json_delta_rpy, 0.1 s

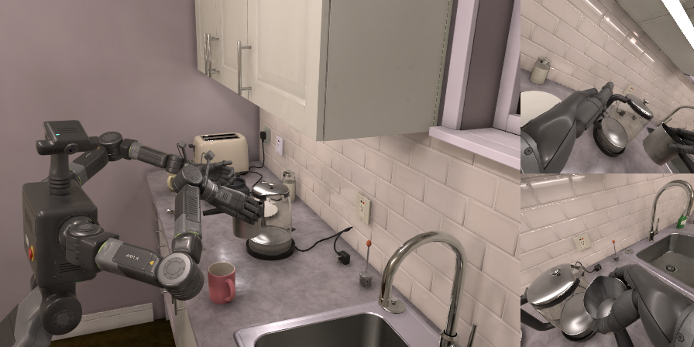R 517 -313 207, 66 32 -68, 45 -89 1, 80, tips 15 1 125, 21 96 126, 4 95 125, -13 93 121, -28 93 108. L 575 -61 202, -4 -96 -29, -99 7 -9, 0, tips 64 -95 80, 23 -80 105, 5 -84 111, -13 -78 105, -32 -68 91. Base. Camera -187 -1459 800, 52 79 -33, 83 -55 0

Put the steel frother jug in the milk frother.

{"right": {"position": {"x": -4.9, "y": 19.6, "z": 6.0}, "rotation": {"roll": 0.0, "pitch": -0.1, "yaw": 2.1}, "grip": 0.68}}
